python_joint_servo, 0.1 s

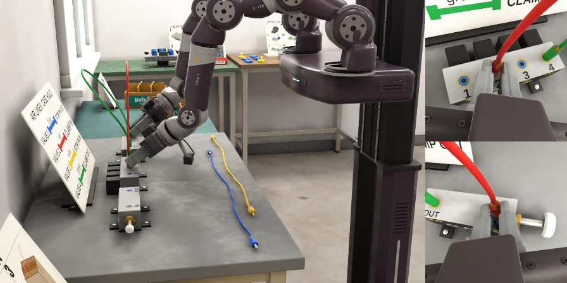R joints 25 62 32 72 -52 -44 14, 589 -300 72, 76 26 -60, 32 -95 0, 13. L joints -13 60 31 78 -15 -42 4, 592 22 77, 71 -35 -61, -44 -90 0, 13. Torso joints 869. Base. Camera 581 1440 532, -14 -95 -28, -99 15 -1
right.servo_j([0.437, 1.078, 0.565, 1.260, -0.914, -0.774, 0.236])
right.gripper.move(0.013)
left.servo_j([-0.233, 1.053, 0.535, 1.367, -0.265, -0.735, 0.061])
left.gripper.move(0.013)
torso.move(0.869)
base.move(0.000, 0.000, 0.000)

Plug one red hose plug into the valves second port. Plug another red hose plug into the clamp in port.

right.servo_j([0.437, 1.081, 0.568, 1.258, -0.907, -0.778, 0.229])
right.gripper.move(0.000)
left.servo_j([-0.235, 1.064, 0.534, 1.359, -0.261, -0.733, 0.060])
left.gripper.move(0.000)
